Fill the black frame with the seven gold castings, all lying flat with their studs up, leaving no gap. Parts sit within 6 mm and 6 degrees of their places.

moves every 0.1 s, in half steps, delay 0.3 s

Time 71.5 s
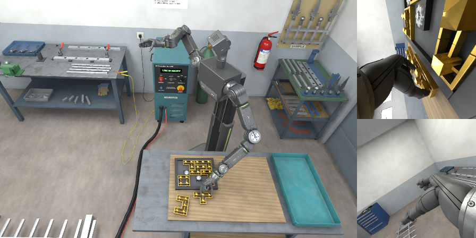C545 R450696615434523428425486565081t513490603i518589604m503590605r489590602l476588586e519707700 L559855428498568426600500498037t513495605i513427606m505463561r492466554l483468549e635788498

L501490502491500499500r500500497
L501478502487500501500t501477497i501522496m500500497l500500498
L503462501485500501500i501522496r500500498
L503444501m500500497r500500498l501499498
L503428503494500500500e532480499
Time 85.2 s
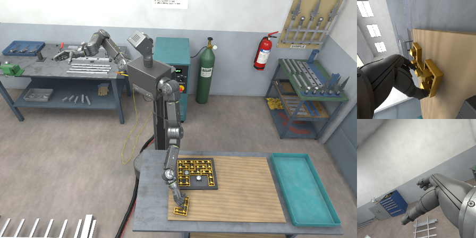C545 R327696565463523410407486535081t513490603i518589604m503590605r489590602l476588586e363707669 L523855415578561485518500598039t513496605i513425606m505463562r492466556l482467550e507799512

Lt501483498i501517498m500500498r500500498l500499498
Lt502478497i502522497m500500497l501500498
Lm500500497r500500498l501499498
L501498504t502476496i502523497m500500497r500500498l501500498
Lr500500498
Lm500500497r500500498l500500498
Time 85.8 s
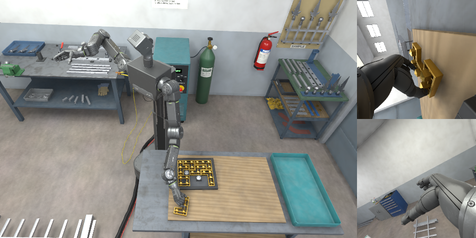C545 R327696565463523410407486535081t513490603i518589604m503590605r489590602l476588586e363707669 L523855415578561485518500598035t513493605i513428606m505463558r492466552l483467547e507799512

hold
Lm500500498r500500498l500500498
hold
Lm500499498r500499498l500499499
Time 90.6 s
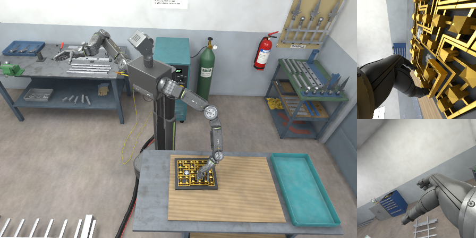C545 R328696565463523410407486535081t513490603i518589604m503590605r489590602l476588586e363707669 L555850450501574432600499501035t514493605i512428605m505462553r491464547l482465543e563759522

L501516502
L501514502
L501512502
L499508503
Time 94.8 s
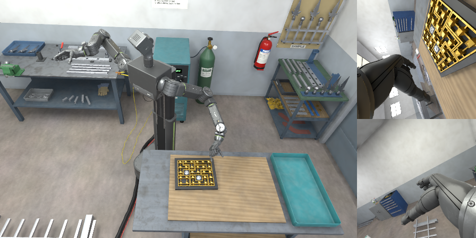C545 R328696565463523410407486535081t513490603i518589604m503590605r489590602l476588586e362708669 L578822477534562429591500542052t512505605i512417605m505464562r492466555l482467550e559771582

hold
L499500498
L499502496
hold
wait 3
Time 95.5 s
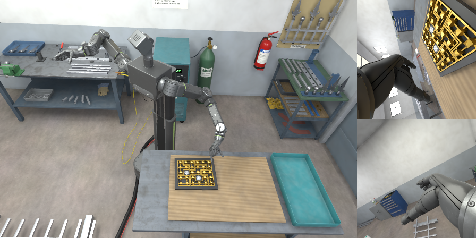C545 R328696565463523410407486535081t513490603i518589604m503590605r489590602l476588586e362708669 L578822477534562429591500542052t512505605i512417605m505464562r492466555l482467550e559771582

hold
hold
hold
hold
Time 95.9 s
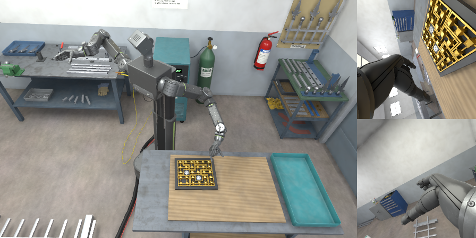C545 R328696565463523410407486535081t513490603i518589604m503590605r489590602l476588586e362708669 L578822477534562429591500542052t512505605i512417605m505464562r492466555l482467550e559771582

hold
hold
hold
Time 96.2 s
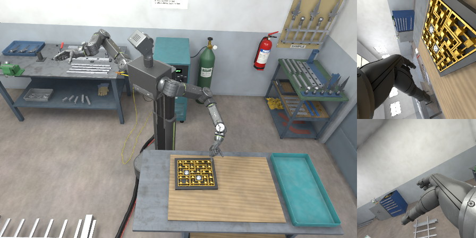C545 R328696565463523410407486535081t513490603i518589604m503590605r489590602l476588586e362708669 L578822477534562429591500542052t512505605i512417605m505464562r492466555l482467550e559771582

hold
hold
hold
hold
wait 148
done
